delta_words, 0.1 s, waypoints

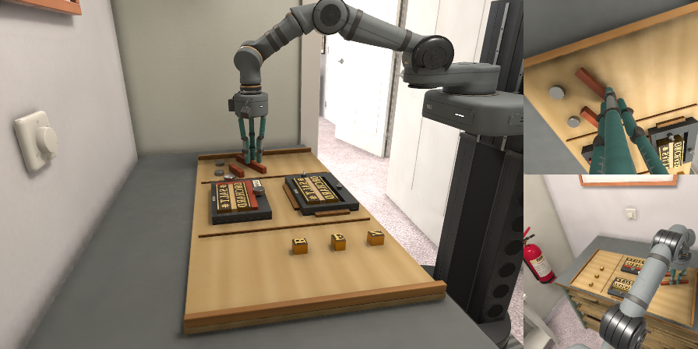R -37 336 993, -1 100 0, 83 1 56, 25. Base. Camera 1182, -1 37 93, 100 3 0

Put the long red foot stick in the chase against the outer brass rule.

R right 38 up 38 near 44 tipaway 1 cw 5 close 6 B500500500
